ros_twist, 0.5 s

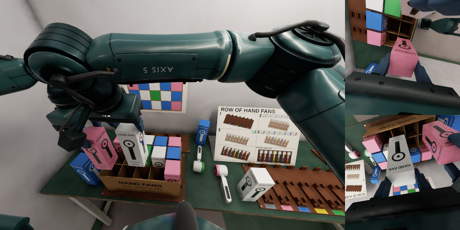R 350 150 359, 41 0 -91, 0 100 0, 55. L 348 280 310, 0 0 -100, -100 -1 0, 56. Base. Head 5 36. Camera 117 8 578, 81 7 -59, 9 -100 0

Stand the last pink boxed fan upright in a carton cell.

right_twist: {linear: {x: 0.000, y: 0.000, z: 0.000}, angular: {x: 0.00, y: 0.00, z: 0.00}}
right_gripper: {position: 0.052}
left_twist: {linear: {x: -0.004, y: -0.003, z: -0.045}, angular: {x: 0.00, y: 0.00, z: 0.00}}
left_gripper: {position: 0.052}
cmd_vel: {linear: {x: 0.000, y: 0.000}, angular: {z: 0.000}}
head: {pan: 0.00, tilt: 0.00}
